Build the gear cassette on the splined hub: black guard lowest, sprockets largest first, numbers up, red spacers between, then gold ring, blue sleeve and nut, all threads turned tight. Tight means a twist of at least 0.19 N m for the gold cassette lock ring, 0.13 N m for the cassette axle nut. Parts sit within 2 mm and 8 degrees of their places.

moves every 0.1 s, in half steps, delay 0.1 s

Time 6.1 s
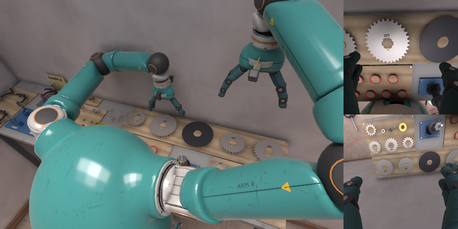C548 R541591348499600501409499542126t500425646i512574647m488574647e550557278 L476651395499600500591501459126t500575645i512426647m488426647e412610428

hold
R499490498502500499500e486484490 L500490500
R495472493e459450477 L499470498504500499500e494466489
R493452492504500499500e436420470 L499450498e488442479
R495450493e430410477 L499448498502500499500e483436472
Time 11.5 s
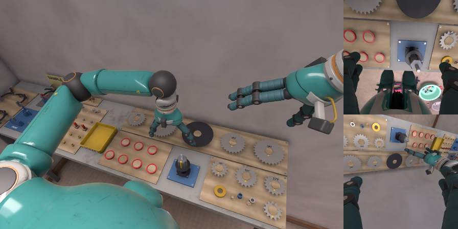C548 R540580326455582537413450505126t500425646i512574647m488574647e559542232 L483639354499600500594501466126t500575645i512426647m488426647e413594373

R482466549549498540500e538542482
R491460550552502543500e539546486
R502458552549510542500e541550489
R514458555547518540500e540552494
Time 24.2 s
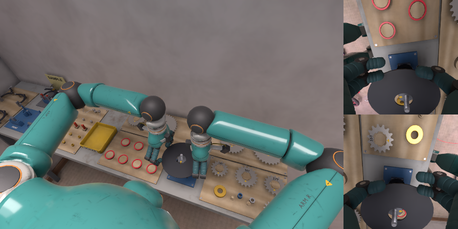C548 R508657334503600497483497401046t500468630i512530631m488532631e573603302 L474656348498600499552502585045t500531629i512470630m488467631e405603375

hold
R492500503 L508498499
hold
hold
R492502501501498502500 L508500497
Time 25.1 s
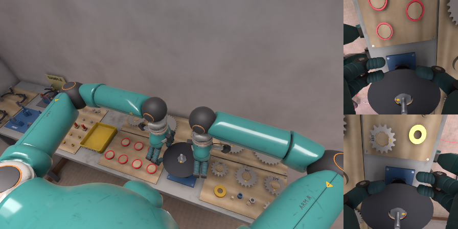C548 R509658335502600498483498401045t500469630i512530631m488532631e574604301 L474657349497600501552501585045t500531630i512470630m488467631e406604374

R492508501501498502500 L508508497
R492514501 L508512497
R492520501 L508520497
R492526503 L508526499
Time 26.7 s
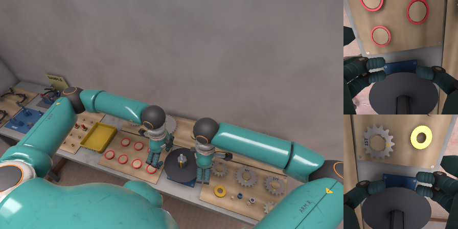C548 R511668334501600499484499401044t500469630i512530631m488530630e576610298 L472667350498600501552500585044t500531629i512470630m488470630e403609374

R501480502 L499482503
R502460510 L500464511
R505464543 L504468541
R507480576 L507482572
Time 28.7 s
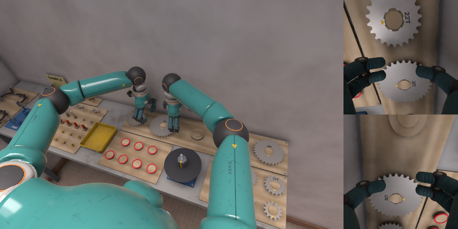C548 R485673393500600499484499401044t500469630i512530631m488530630e527610331 L451672407499600499552501585044t500531629i512470630m488470630e385608374

hold
hold
R503516501 L500516500
R505532502497500499500 L500532500
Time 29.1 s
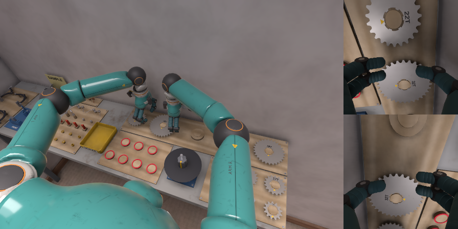C548 R485673393500600499484499401044t500469630i512530631m488530630e527610331 L451672407499600500552501585044t500531629i512470630m488470630e385608374

R503538501 L500540500498500501500
R501532502499500498500 L501536502
R503530501 L501530502
R502526499 L500524500
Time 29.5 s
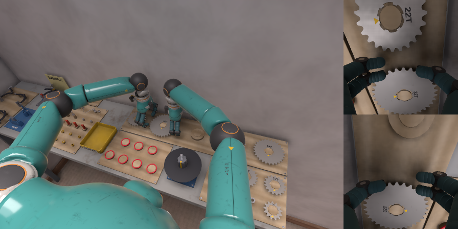C548 R486680393501600498484498401044t500469630i512530631m488530630e525614331 L451680408499600499552502585044t500531629i512470630m488470630e386612373

L499514498
R498504501
L500500500
hold
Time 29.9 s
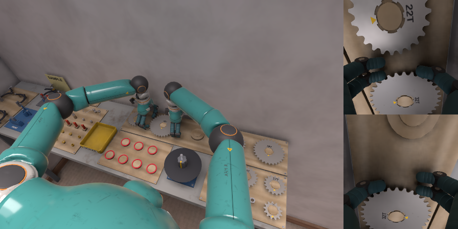C548 R486683393501600498484498401044t500469630i512530631m488530630e524616331 L451682407499600499552502585044t500531629i512470630m488470630e387614373

hold
R498500501 L503500501
R494498502500502500500 L506500500
R492498503 L508500497
R492500503 L508500497
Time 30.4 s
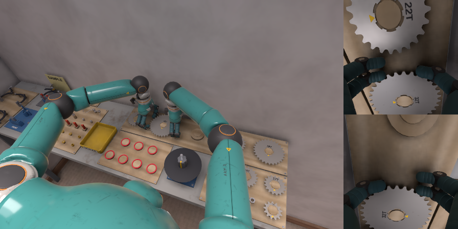C548 R485683393502600498483498401044t500469630i512530631m488530630e523616331 L451683407499600499552502585044t500531629i512470630m488470631e387614373

R490500502 L509500497
R488500502 L511500496t500501500
Rt500500499m500499500 Lm500501500
hold
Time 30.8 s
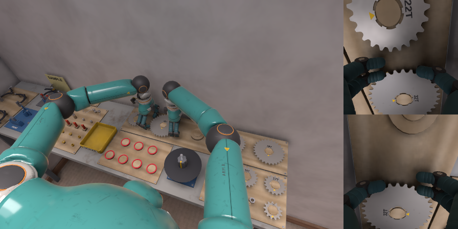C548 R485682394502600498483498402045t500469630i512530631m488532630e522615331 L452682407499600499552502586046t500532629i512470630m488468631e388613373

R492498501 L508498497m500502500
R492486501 L509488497
R493468498 L509470495m500503500
R495450493m500498500 L511450490t500499501
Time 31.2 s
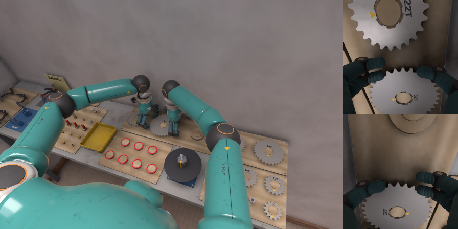C548 R485681394502600497483498402045t500468629i512530631m488532631e522615331 L452681407498600499552502586046t500532629i512470630m488468631e388613373

R499438481t500500501m500497500e530464500 L515436477
R504430471 L519430465m500504499
R508424459 L523426453
R512422446 L528424443t500501500i500501500m500502499
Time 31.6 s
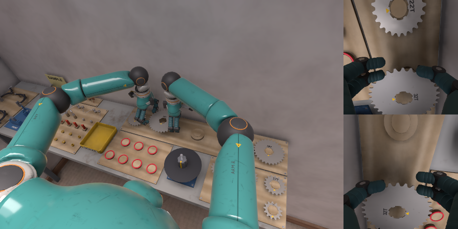C548 R487668389502600498483498401045t500468630i512530631m488532631e529608331 L454667402498600499552501586046t500532630i512470630m488468631e387607374

R518424434 L534424430t500497499i500503499m500504499
R522432426499498503500 L539432420t500493497i500506498m500506498
R525444418i500499500m500497499 L541442415t500492497i500507498m500508497
R527456416t500504498i500497499m500495498 L542456410497502499500t500492497i500504499m500509497
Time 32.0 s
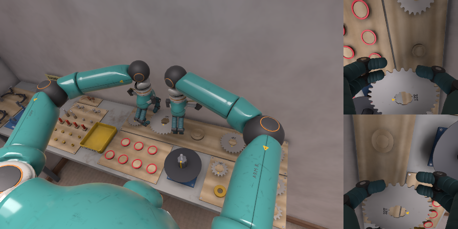C548 R492652374502600498483498401045t500468630i512530631m488532631e544602326 L460652388498600500552501586043t500531630i512474629m488467631e387600374

R526472414498500501500i500496499e561486463 L541472408t500495498i500499501m500508498
R527486416t500503499i500498500m500495499e558490460 L541484408t500497498i500497501m500507498
R527494418t500502499i500501500m500496499 L542492410t500498499i500496501m500506498
R525498423t500501500 L539496415t500499499i500497501
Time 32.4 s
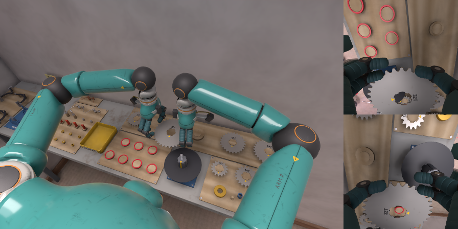C548 R500647355502600498483498401043t500470629i512527630m488533631e559600317 L467647369498600499552501585043t500530629i512474629m488466632e393597375

R521500429m500496499 L536498423m500505499
R518498438i500501500m500497499 L533498433t500500499i500498501
R513498448t500499500 L528498443m500504499
R509502461i500501500 L522500456
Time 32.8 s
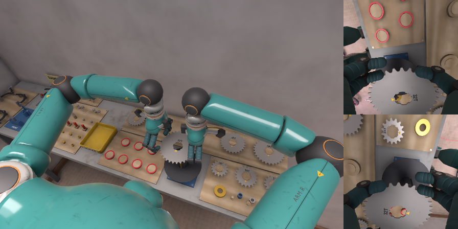C548 R506647340502600498483498402044t500470629i512529630m488533631e569600307 L473647354498600499552502585044t500530629i512472630m488467631e402597375

R504508475 L517506470t500500501i500499500
R499514485 L512514481
R496520495 L509520490
R494524500 L508524493
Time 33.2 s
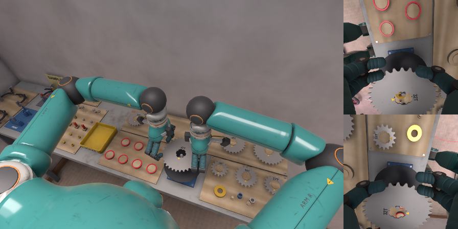C548 R508650335502600497483498402045t500469629i512529630m488532631e572601303 L475649349498600499552502585045t500531630i512471630m488467631e406598374

R494526502 L507526495t500500499m500503499
R492524503 L508524497
R492518503 L508518497
R492512503 L508510497
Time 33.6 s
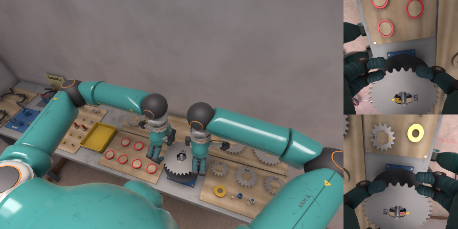C548 R508655335502600497483497402045t500469629i512529630m488532631e573604302 L475655349498600499552502585045t500531629i512470630m488467631e406601374

R494506502 L507504495
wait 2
R492498503 L508498497
R492500503
R493504505501498504500 L508500497500500500500
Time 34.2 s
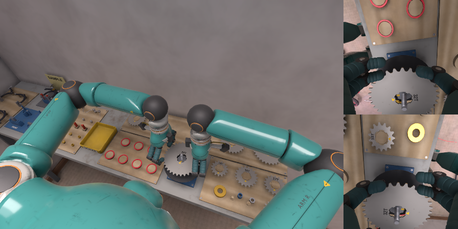C548 R508656335502600497483497402045t500469629i512529630m488532631e573605302 L475656349498600499552502585045t500531629i512470630m488467631e406603374

R493508505504498505500 L508500497501500502500
R495506504 L508502497503500501500
R492504503 L508504497
R492504503 L506504498
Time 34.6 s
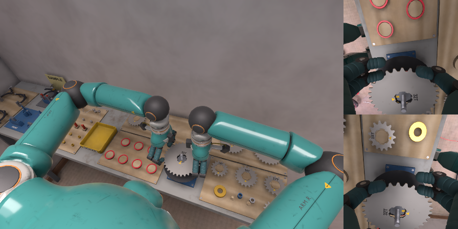C548 R508658335500600498483498401045t500469629i512529630m488532631e574606301 L475657349497600500552502586045t500531629i512470630m488467631e407602374

R492506503 L506504498
R492506503 L508504497
R494508502 L508508497
R492512503 L508512497
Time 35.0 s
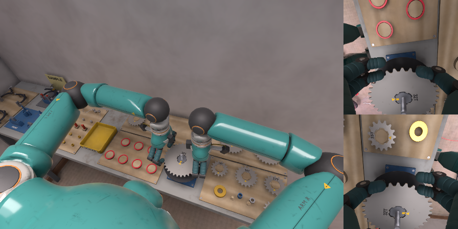C548 R508659335500600499483499401045t500469629i512529630m488532631e573607301 L475658349496600500552502586045t500531629i512470630m488467631e407603374

R492516503 L508516497
R494522502 L507522495
R494526502 L507524495
R492522503 L508522497
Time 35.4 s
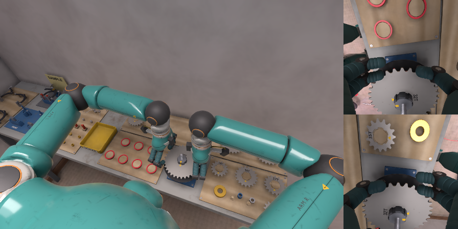C548 R508663335500600499484499401045t500469629i512529630m488532631e574609301 L475662349496600500552502586045t500531629i512470630m488467631e407605374

R492516503 L506516498
R492510503 L508510497
R494504502 L506504498
R500502500 L500500500
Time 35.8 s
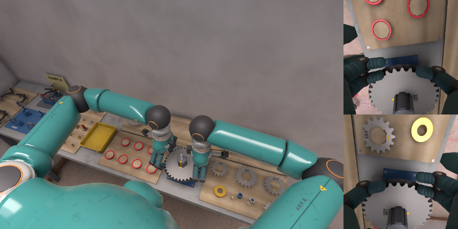C548 R508667335500600498484499401045t500469629i512529630m488532631e573611300 L475666349496600500552502586045t500531629i512470630m488467631e407608374

R506500498 L494498502
R513498495 L489498504
R517494494 L485494506
R517488494i500501501m500501500 L483488506t500501500i500499500
